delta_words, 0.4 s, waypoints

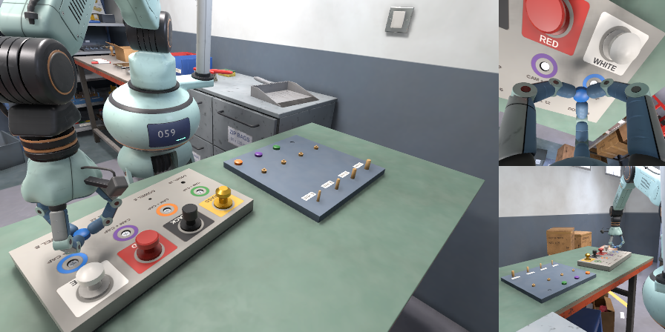R -249 318 332, 0 100 0, -72 0 -70, 17, tips 0 -18 132, 14 8 132, -14 8 131. Base. Camera 383, 2 47 88, 100 -4 0

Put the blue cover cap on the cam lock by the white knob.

R left 14 down 27 near 19 tipaway 0 close 15t500507496i488493491m512494492 B500500500
